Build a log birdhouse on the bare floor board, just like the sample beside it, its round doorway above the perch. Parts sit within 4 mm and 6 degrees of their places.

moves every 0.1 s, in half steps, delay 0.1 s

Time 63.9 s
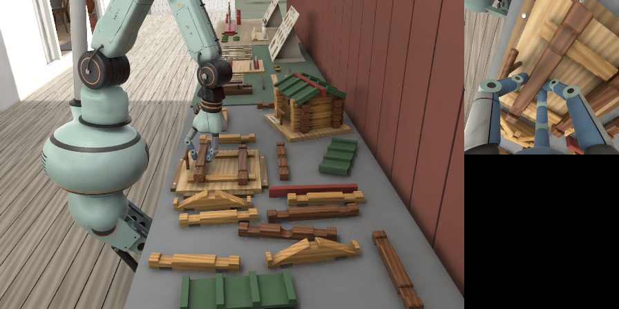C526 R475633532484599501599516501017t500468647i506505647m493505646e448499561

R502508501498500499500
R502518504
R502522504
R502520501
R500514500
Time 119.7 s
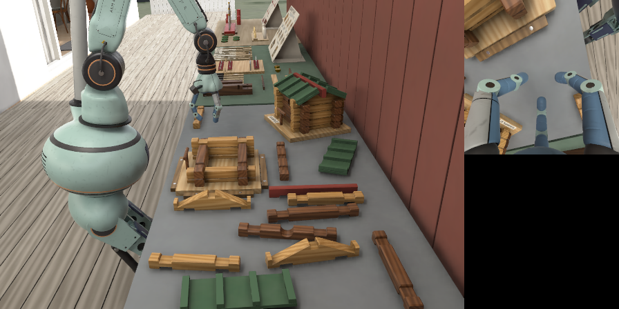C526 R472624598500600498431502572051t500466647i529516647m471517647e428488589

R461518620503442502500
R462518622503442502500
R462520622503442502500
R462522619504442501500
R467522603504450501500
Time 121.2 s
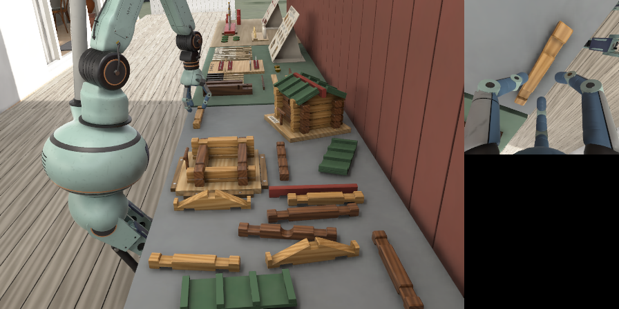C526 R457633645500600500400500501051t500466647i529516647m471517647e433495611

R506536499
R503540499t500505500i495497500m505497500
R503532499
R500522500t500505500i495497500m505497500
R500512500500500500500t500505500i495497500m505497500
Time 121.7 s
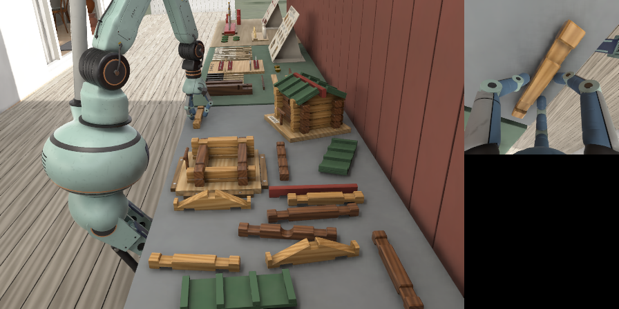C526 R458642645500600500400500501042t500471647i525514647m475514647e438501616

Rt500505500i495497500m505497500
Rt500501500i495497500m505497500
Ri494497499m500500499
Rt500499499i494496499
Rt500504499i497498499m504497499
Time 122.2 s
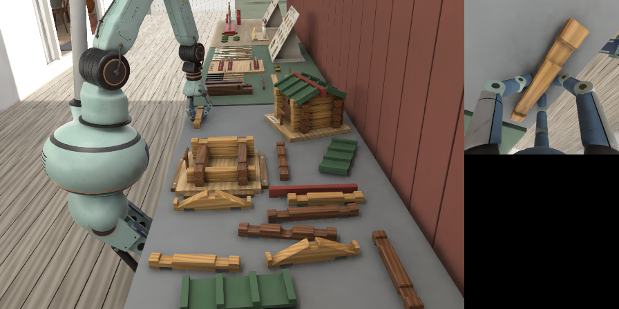C526 R458643645500600500400500501034t500472647i519512647m479513647e438501617

Rt500509497i495496497m509494497
Rt500511497i493494496m512493496
Ri493493496m508494497
Ri495493497m504494498
Ri498493498m500494499
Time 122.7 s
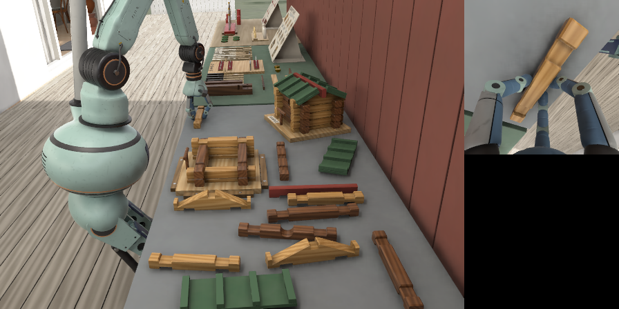C526 R458643645500600500400500501025t500473647i514511645m486511645e438501617

Rm500493499
hold
Ri499492498m500493498
R500496500
R502482494500502500500
R504468483500506500500i500493498m499493499
R509464453500516500500
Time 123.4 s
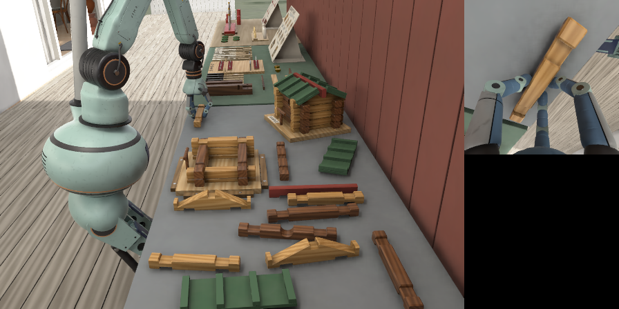C526 R459639644500600500400500503025t500473647i515510645m486510645e437498614

R516464422499526502500
R523466397499534502500i495496497m505496497
R527466383498540499500
R526468378498542499500
R526468378497542501500
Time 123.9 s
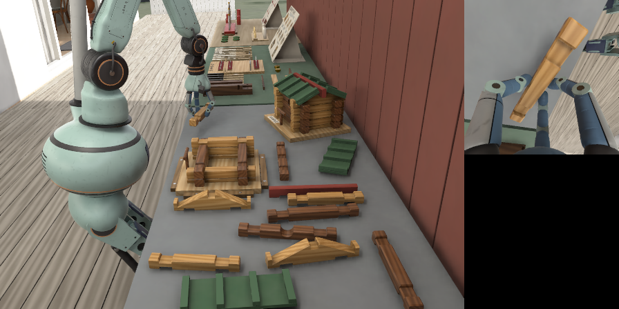C526 R464630617500600500406500535024t500473647i513511644m487511644e431490596

R527466376497544501500
R527466376496542499500
R527466376496542499500
R527468376497542498500
R528470375497542498500
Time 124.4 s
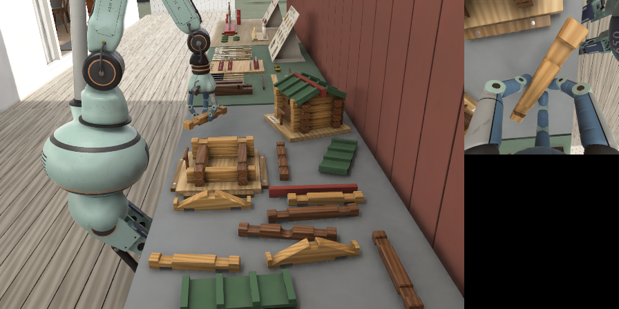C526 R471621583500600500428500569024t500473647i513511644m487511644e424486584

R527474376496542499500
R528484372497544501500i496494498m503494498
R528494375497542501500
R528500375496542499500
R528502372496544499500
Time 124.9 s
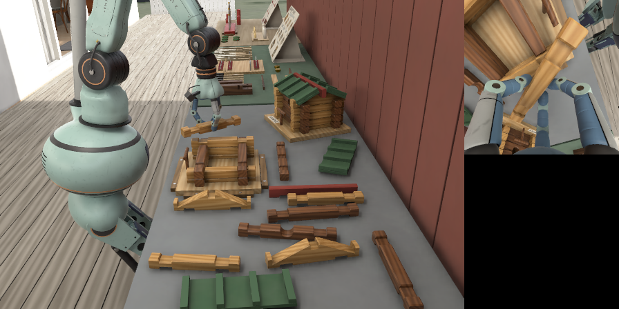C526 R479617550500600500460500592024t500473647i513511645m487511644e430488575

R527506374496544499500
R527512376496542499500
R523518390496538499500
R519520410497532501500
R514522440497520501500
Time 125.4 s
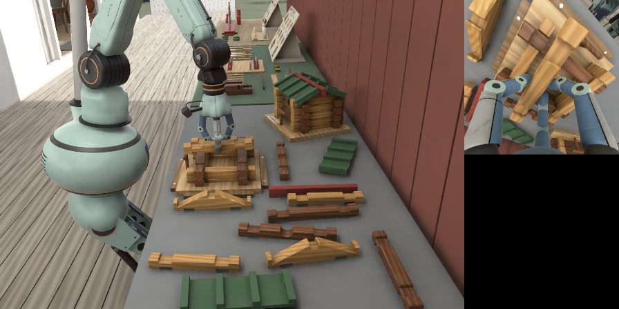C526 R485620519500600499496501600024t500473647i513511645m487511644e441495560

R508524467498512499500
R503516485
hold
R500500500497500501500
hold
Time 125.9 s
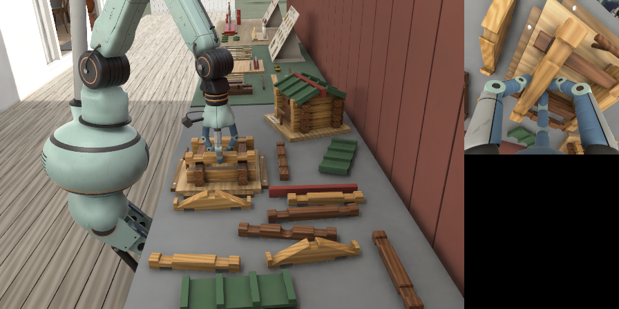C526 R486624515500600497501503600024t500473647i513511645m487511644e444497557

hold
R499512502496500499500
R499522502493498500500
R499522502
R500520500
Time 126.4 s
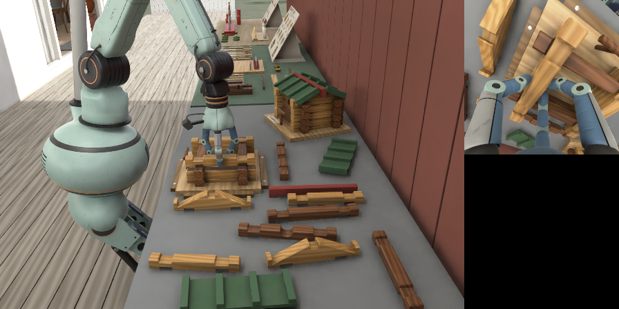C526 R486628515500600494501506600024t500473647i513511645m487511644e445498557

R500516500
R500510500
hold
hold
R500500500
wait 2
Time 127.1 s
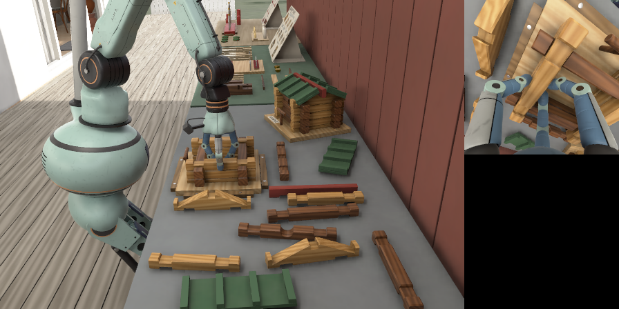C526 R486629515500600494501506600024t500473647i513511645m487511644e446499556

hold
Rt500509497i497495498m503495498
R500502500t500504498i503498500m497498500
R500504500t500498499i511503502m489503502
Rt500496499i514505502m486505502
Rt500496500i513505502m487505502
hold
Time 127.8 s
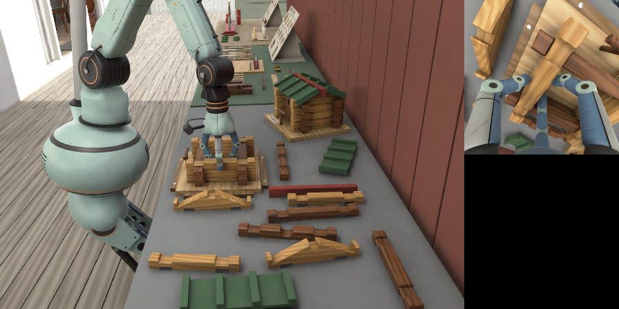C526 R486630515500600494501506600043t500470646i525515647m475515646e447499556

Ri503501500m497501500
hold
Ri499500500m501500500
R500498500
hold
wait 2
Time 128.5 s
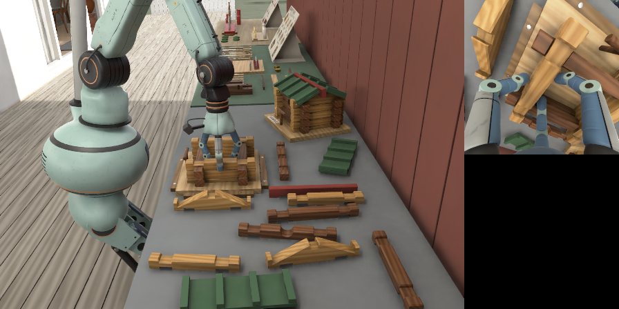C526 R486629515500600494501506600047t500468647i527516647m473516647e447499556

R500480500
R501458503
R508446510
R518444524t500498500i502501500m498501500
R539450553502498501500
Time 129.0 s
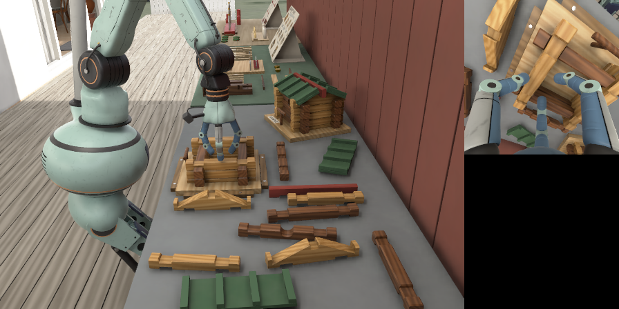C526 R487619518500600494501506600048t500468647i527516647m473516647e441495561

R559460578
R569466591503496499500m499500500
R571466595504496501500
R575464600504496501500
R573464599
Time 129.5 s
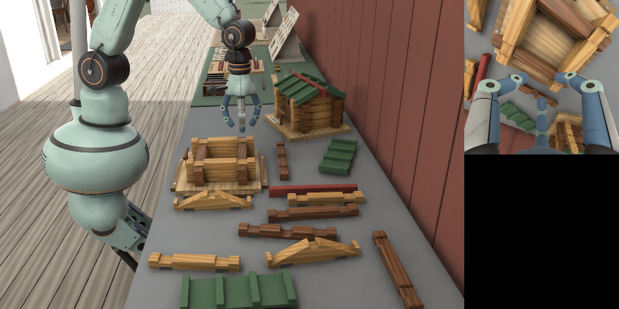C526 R506608542499600496497504600051t500467647i529517647m471517647e442494571

R573464599506496499500
R573466599506496499500
R573468599504496501500
R573468596504496501500
R563474585
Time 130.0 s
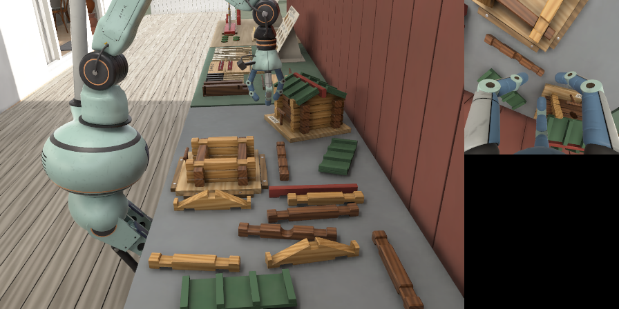C526 R527598571499600498494502600051t500467647i529517647m471517647e449498579

R553480572504498498500
R538486552
R523492530503498499500
R512496515
hold
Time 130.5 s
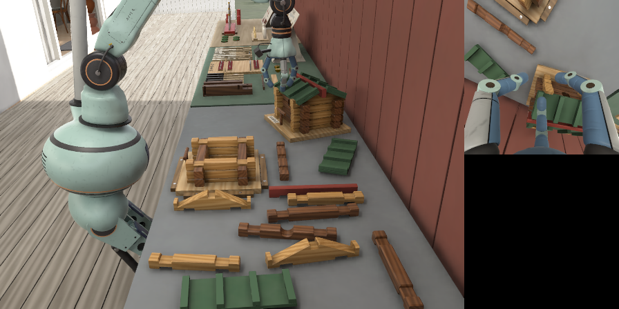C526 R535595581500600500493500600051t500467647i529517647m471517647e454501583

hold
hold
B500499500
B499497500
B498494500
B497491500
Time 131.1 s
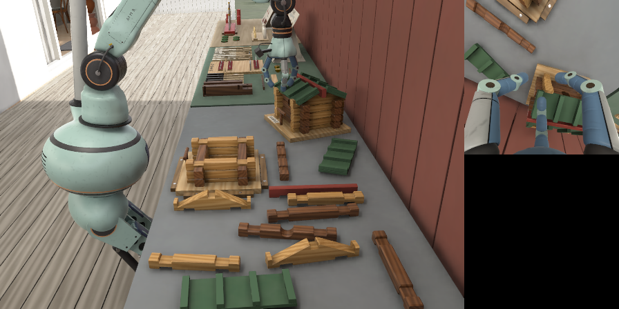C526 R535595580500600500493500600051t500467647i529517647m471517647e454501581

B495488500
B494484500
B494481500
B493479500
B492477499
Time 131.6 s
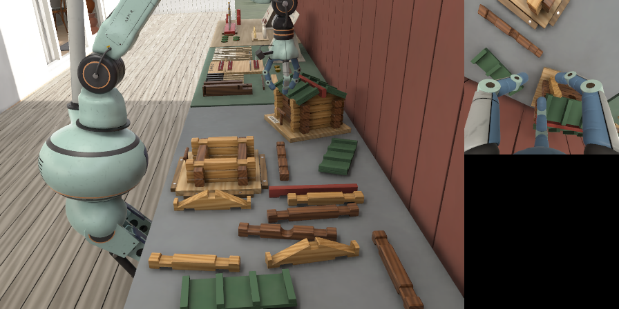C526 R536595570500600500493500600051t500467647i529517647m471517647e455501572

B491474499
B490471500
B489469500
B488467500
B488466500
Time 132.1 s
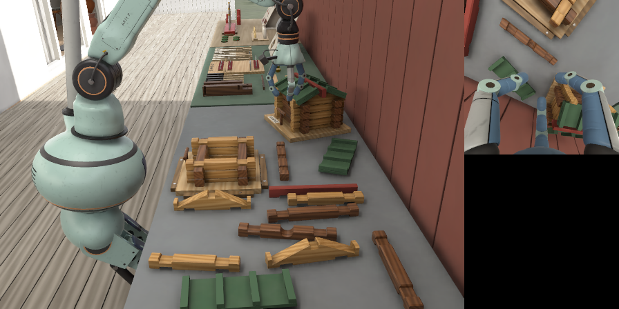C526 R537595552500600500493500600051t500467647i529517647m471517647e456501555

B487465500
B487463499
B487462499
B487461499
B486461500
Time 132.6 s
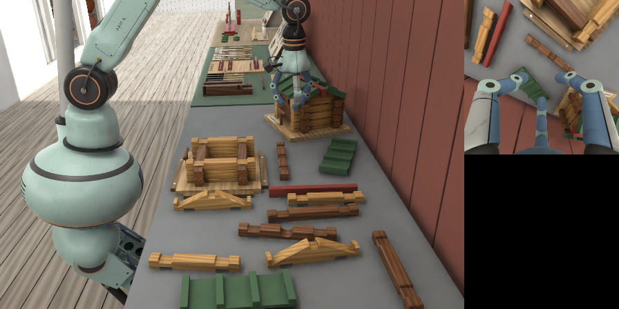C526 R539595529500600500493500600051t500467647i529517647m471517647e458501533

B486461500
B486461500
B487462499
B487462499
B487463500
